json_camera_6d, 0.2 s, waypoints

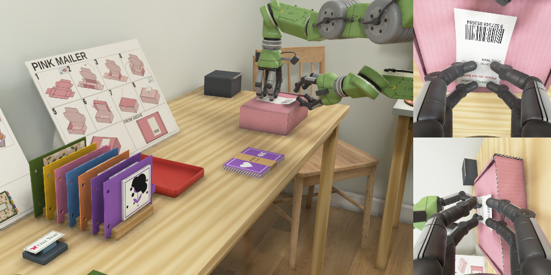R 298 -138 1557, -55 4 84, 27 95 14, 12, tips 19 -15 147, 18 14 147, -18 13 145, -18 -14 146. L 197 -136 1612, -3 94 34, -44 29 -85, 19, tips 19 19 145, 18 -16 144, -18 -14 143, -18 15 143. Base. Camera 1278, 2 -94 -34
{"right": {"position": [0.298, -0.138, 1.557], "rotation": [0.791, -0.301, 0.533, 0.272, 0.953, 0.135], "gripper": 0.012, "thumb": [0.019, -0.015, 0.147], "index": [0.018, 0.014, 0.147], "middle": [-0.018, 0.013, 0.145], "ring": [-0.018, -0.014, 0.146]}, "left": {"position": [0.197, -0.136, 1.612], "rotation": [0.897, 0.172, -0.407, -0.441, 0.292, -0.849], "gripper": 0.019, "thumb": [0.019, 0.019, 0.145], "index": [0.018, -0.016, 0.144], "middle": [-0.018, -0.014, 0.143], "ring": [-0.018, 0.015, 0.143]}, "base": [0.000, 0.000, 0.000]}

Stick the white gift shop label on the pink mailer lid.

{"right": {"position": [0.313, -0.127, 1.554], "rotation": [0.739, -0.241, 0.629, 0.255, 0.965, 0.070], "gripper": 0.012, "thumb": [0.019, -0.015, 0.147], "index": [0.018, 0.014, 0.147], "middle": [-0.018, 0.013, 0.146], "ring": [-0.018, -0.014, 0.147]}, "left": {"position": [0.198, -0.131, 1.613], "rotation": [0.897, 0.169, -0.407, -0.441, 0.296, -0.847], "gripper": 0.027, "thumb": [0.019, 0.022, 0.147], "index": [0.018, -0.021, 0.145], "middle": [-0.018, -0.020, 0.146], "ring": [-0.018, 0.021, 0.146]}, "base": [0.000, 0.000, 0.000]}
